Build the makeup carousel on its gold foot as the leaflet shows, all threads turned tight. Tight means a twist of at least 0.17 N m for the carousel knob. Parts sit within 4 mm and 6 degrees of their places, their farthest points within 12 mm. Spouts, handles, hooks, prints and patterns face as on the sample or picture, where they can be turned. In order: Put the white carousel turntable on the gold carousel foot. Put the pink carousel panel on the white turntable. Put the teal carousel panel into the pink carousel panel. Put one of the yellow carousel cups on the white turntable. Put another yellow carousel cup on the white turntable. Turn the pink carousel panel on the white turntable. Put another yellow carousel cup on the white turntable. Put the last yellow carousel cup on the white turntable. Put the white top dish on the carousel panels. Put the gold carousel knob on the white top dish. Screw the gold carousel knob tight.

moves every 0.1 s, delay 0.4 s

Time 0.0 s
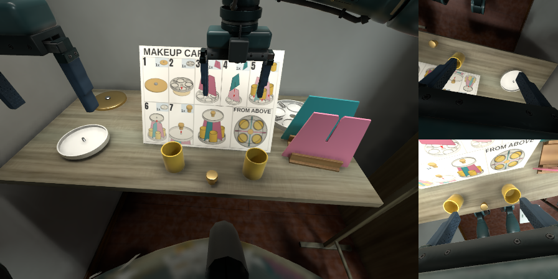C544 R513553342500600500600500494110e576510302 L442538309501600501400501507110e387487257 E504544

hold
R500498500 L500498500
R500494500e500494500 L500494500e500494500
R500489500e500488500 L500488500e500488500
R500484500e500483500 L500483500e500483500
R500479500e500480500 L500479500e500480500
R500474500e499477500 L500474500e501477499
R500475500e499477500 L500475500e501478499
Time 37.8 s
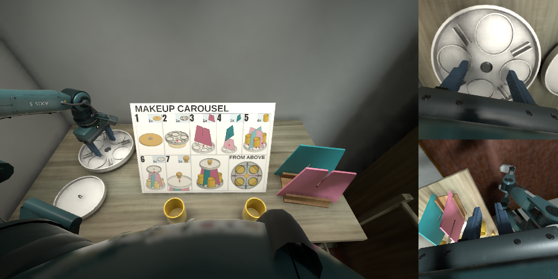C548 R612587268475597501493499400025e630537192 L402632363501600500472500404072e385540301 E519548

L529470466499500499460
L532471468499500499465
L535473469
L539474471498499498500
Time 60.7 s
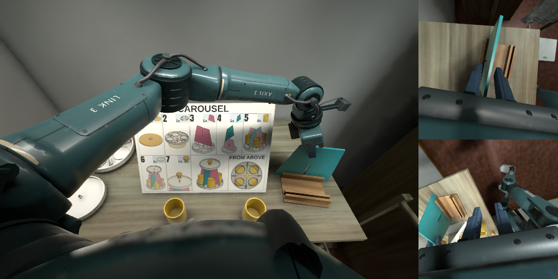C548 R612587268475597501493499400025e630538193 L579606334544590493486499401019e481543325 E519548

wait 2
L500490500
L499479500
L497465498500499500500
L493456494500497500500
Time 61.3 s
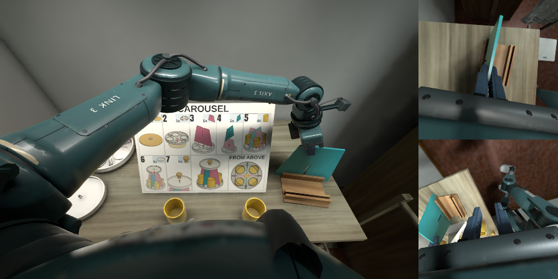C548 R612587268475597501493499400025e630538193 L579606334544590493486499401004e481543325 E519548

L487452489500495500500
L480453485500494500500
L475455484499493500500
L472456485499491501500
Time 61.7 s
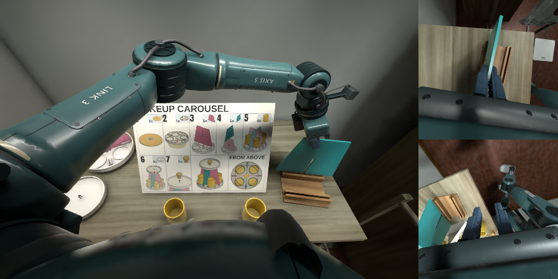C548 R612587268475597501493499400025e630538192 L577595333544590493487499401004e480538326 E519548

L469458487499489501500
L467459488500488500500
L464461490500487500500
L461462492499486500500
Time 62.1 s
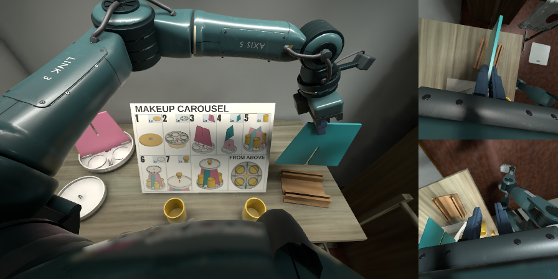C548 R612587268475597501493499400025e630538193 L568574327544590498497499400004e470524328 E519548

L458465495499485500500
L456468498499484500500
L454470500499483501500
L452473501500482501500
